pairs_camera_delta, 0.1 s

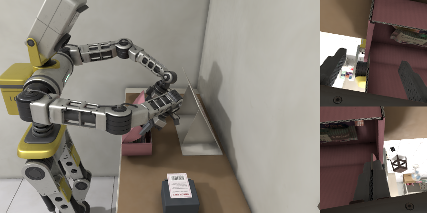R -78 111 1102, -64 69 34, 21 59 -78, 2. L -82 7 1272, -61 70 37, 4 50 -87, 80. Base. Camera 808, 6 -85 -52

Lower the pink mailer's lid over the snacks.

R: position x=+1 y=+1 z=+0 rotation rx=+0.2 ry=+0.0 rz=-0.1 grip=-1 | L: position x=+14 y=-2 z=+8 rotation rx=+1.8 ry=-0.8 rz=-3.3 | base forward=+0 left=+0 turn_left=+0.0
